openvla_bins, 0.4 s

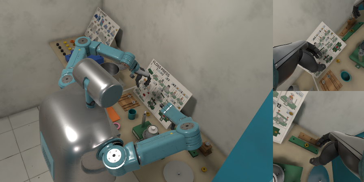R 246 223 1393, -9 73 67, 97 -10 24, 56, tips 15 11 125, 24 82 126, 6 82 125. L 35 -39 1485, -10 73 67, -93 18 -33, 34, tips 15 -22 125, 24 -71 125, 6 -71 125. Base. Camera 1264, 10 -73 -68

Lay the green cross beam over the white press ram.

162 155 181 129 113 114 149 128 128 128 128 128 128 128 128 128 128 128 128 128 128 128 91 128 128 128 128 128 128 128 128 128 128 128 128
